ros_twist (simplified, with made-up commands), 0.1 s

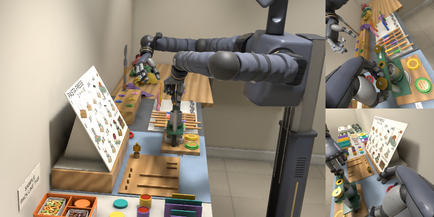R 502 -243 1058, -42 53 -73, 78 62 0, 62, tips 14 8 124, 24 85 125, 6 85 125, -10 40 66, -22 39 60. L 420 -18 1015, 1 0 -100, -5 100 0, 32, tips 15 -24 124, 24 -70 126, 6 -70 125, -10 -40 66, -21 -39 59. Base. Camera 717 1595 1521, -14 -94 -31, -99 13 6

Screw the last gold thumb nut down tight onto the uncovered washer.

right_twist: {linear: {x: 0.000, y: 0.000, z: 0.000}, angular: {x: 0.00, y: 0.00, z: 0.00}}
right_gripper: {position: 0.062}
right_thumb: {thumb_x: 0.000, thumb_y: 0.000, thumb_z: 0.000}
right_index: {index_x: 0.000, index_y: 0.000, index_z: 0.000}
right_middle: {middle_x: 0.000, middle_y: 0.000, middle_z: 0.000}
right_ring: {ring_x: 0.000, ring_y: 0.000, ring_z: 0.000}
right_little: {little_x: 0.000, little_y: 0.000, little_z: 0.000}
left_twist: {linear: {x: -0.007, y: -0.002, z: -0.002}, angular: {x: -0.02, y: 0.02, z: 1.25}}
left_gripper: {position: 0.034}
left_thumb: {thumb_x: 0.000, thumb_y: 0.000, thumb_z: 0.000}
left_index: {index_x: 0.000, index_y: 0.000, index_z: 0.000}
left_middle: {middle_x: 0.000, middle_y: 0.000, middle_z: 0.000}
left_ring: {ring_x: 0.000, ring_y: 0.000, ring_z: 0.000}
left_little: {little_x: 0.000, little_y: 0.000, little_z: 0.000}
cmd_vel: {linear: {x: 0.000, y: 0.000}, angular: {z: 0.00}}
